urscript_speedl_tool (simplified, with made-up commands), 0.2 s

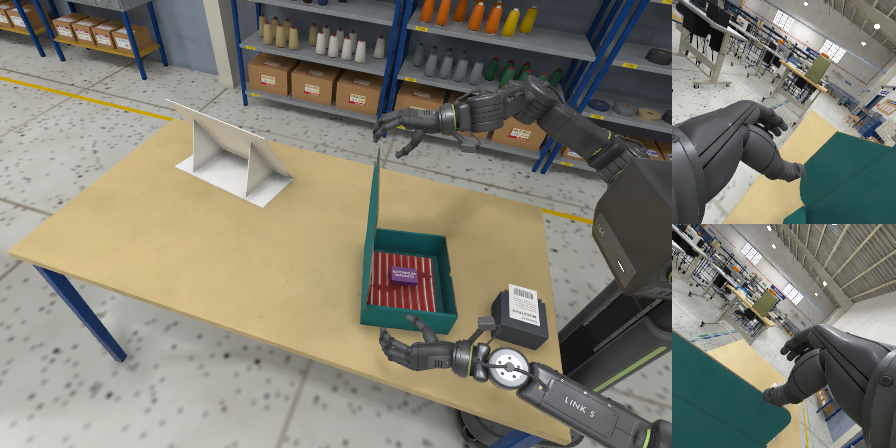R 145 446 676, -54 84 6, -83 -55 8, 52, tips 12 7 105, 17 72 105, 3 72 106, -11 72 102, -22 70 93. L 166 649 355, -49 30 82, 86 -1 51, 51, tips 13 -8 105, 18 -71 105, 3 -72 105, -11 -73 102, -24 -74 91. Base. Camera 906, 5 72 69, 100 -7 0

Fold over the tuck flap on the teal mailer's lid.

right: speedl(in_tool([-0.001, -0.054, 0.122, -0.09, 0.02, -0.02]), a=5)
right: rq_move(89)
right: set_thumb([0.000, 0.000, 0.000])
right: set_index([0.000, 0.000, 0.000])
right: set_middle([0.000, 0.000, 0.000])
right: set_ring([0.000, 0.000, 0.000])
right: set_little([0.000, 0.000, 0.000])
left: speedl(in_tool([0.006, -0.040, 0.025, -0.04, 0.00, 0.02]), a=5)
left: rq_move(91)
left: set_thumb([0.000, 0.000, 0.000])
left: set_index([0.000, 0.000, 0.000])
left: set_middle([0.000, 0.000, 0.000])
left: set_ring([0.000, 0.000, 0.000])
left: set_little([0.000, 0.000, 0.000])
set_base([0.000, 0.000, 0.00])
